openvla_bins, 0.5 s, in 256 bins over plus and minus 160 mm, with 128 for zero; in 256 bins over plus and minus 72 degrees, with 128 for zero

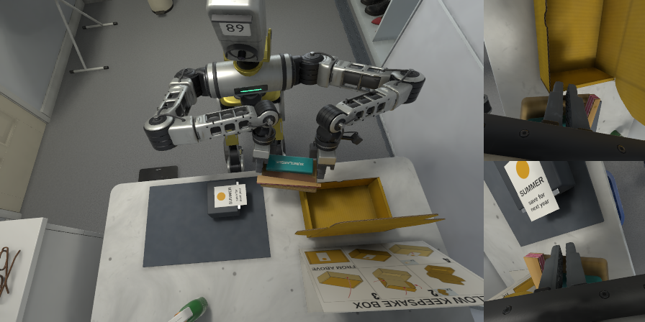R 58 22 799, -4 73 69, 14 -68 72, 7. L 255 42 772, 8 74 67, -18 67 -72, 6. Base. Camera 910, -8 -40 -91

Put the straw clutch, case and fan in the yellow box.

128 128 128 128 128 128 19 128 128 128 128 128 128 19 128 128 134
